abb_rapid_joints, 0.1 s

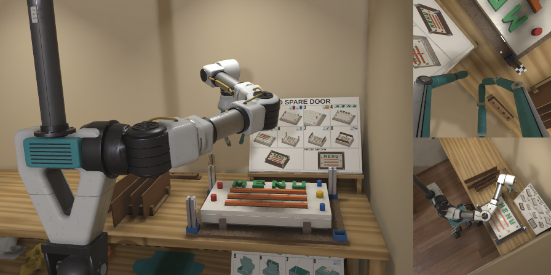R joints 97 41 -79 81 87 -96 -69, 722 -272 196, 15 4 -99, -33 94 -1, 24, tips 0 -42 200, 6 3 199, -6 3 199. Torso joints 321. Base. Camera -775 -545 609, 94 23 -25, 22 -97 -6
MoveAbsJ [97.2,40.7,-79.0,81.4,86.5,-95.7,-69.0], vmax, fine, tool0;
g_MoveTo 24.3;
Set_thumb [0.0,-42.0,199.5];
Set_index [5.7,3.3,199.4];
Set_middle [-6.2,3.1,199.4];
Set_torso [320.9];
Set_base [0.0,0.0,0.0];

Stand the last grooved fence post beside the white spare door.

MoveAbsJ [95.9,31.8,-79.4,72.3,84.6,-93.0,-72.2], vmax, fine, tool0;
g_MoveTo 23.5;
Set_thumb [0.0,-42.0,199.6];
Set_index [5.2,3.5,198.9];
Set_middle [-5.7,3.4,198.9];
Set_base [0.1,0.0,0.0];
